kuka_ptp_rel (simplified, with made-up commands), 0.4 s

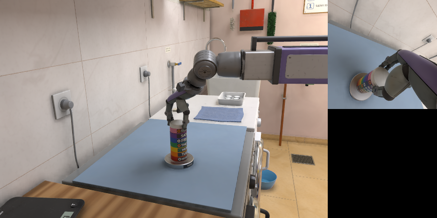R joints -28 91 57 -25 -64 46, 636 239 1007, -1 0 -100, 98 -22 -1, 48, tips 14 15 123, 24 76 123, 6 79 122, -8 29 64, -17 31 57. Torso joints 699. Base. Camera 162 930 1307, 58 -76 -28, -80 -60 -4

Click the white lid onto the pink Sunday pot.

PTP_REL {A1 0.02, A2 -0.69, A3 -0.3, A4 -0.14, A5 0.62, A6 0.30}
GRIP(33.2)
